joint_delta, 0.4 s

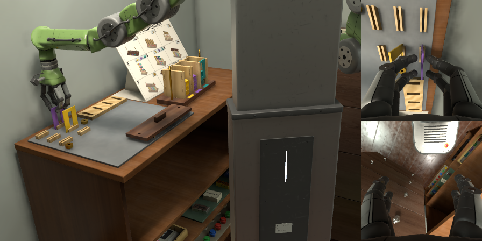R joints -17 -56 54 114 121 147 47, 261 -142 150, 0 0 -100, 0 100 0, 126, tips 18 -74 147, 18 74 147, -18 74 147, -18 -74 147. L joints 64 47 4 38 146 107 -41, 339 718 91, 0 0 -100, 55 83 0, 16, tips 18 16 147, 18 -16 147, -18 -16 147, -18 17 147. Torso joints 765. Base. Camera -1165 267 672, 91 0 -41, -3 -100 -7

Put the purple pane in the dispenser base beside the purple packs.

L500499501501500500500491t500494500i500505500m500506500r500495500 B500500500
